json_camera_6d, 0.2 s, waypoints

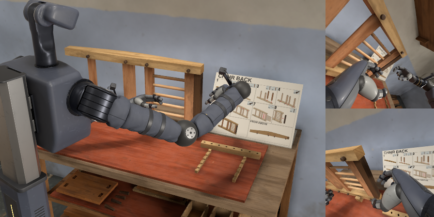R 207 -42 1784, -68 44 59, 42 -42 80, 50, tips 15 14 124, 23 79 125, 6 79 125, -10 40 66, -21 39 59. L -25 -22 1809, 91 18 -38, -42 40 -82, 40, tips 15 -19 125, 24 -74 126, 7 -74 125, -10 -40 66, -21 -39 59. Base. Camera 1000, -1 -90 -43
{"right": {"position": [0.207, -0.042, 1.784], "rotation": [-0.600, -0.793, -0.103, 0.422, -0.423, 0.801], "gripper": 0.050, "thumb": [0.015, 0.014, 0.124], "index": [0.023, 0.079, 0.125], "middle": [0.006, 0.079, 0.125], "ring": [-0.010, 0.040, 0.066], "little": [-0.021, 0.039, 0.059]}, "left": {"position": [-0.025, -0.022, 1.809], "rotation": [-0.004, -0.900, -0.435, -0.417, 0.397, -0.818], "gripper": 0.040, "thumb": [0.015, -0.019, 0.125], "index": [0.024, -0.074, 0.126], "middle": [0.007, -0.074, 0.125], "ring": [-0.010, -0.040, 0.066], "little": [-0.021, -0.039, 0.059]}, "base": [0.000, 0.000, 0.000]}

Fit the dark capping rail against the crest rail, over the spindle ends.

{"right": {"position": [0.200, -0.034, 1.764], "rotation": [-0.598, -0.795, -0.106, 0.419, -0.422, 0.804], "gripper": 0.050, "thumb": [0.015, 0.015, 0.124], "index": [0.023, 0.080, 0.125], "middle": [0.006, 0.079, 0.125], "ring": [-0.010, 0.040, 0.066], "little": [-0.021, 0.039, 0.059]}, "left": {"position": [-0.025, -0.022, 1.810], "rotation": [-0.004, -0.900, -0.435, -0.416, 0.397, -0.818], "gripper": 0.039, "thumb": [0.015, -0.020, 0.124], "index": [0.024, -0.074, 0.125], "middle": [0.007, -0.074, 0.125], "ring": [-0.010, -0.040, 0.066], "little": [-0.021, -0.039, 0.059]}, "base": [0.000, 0.000, 0.001]}
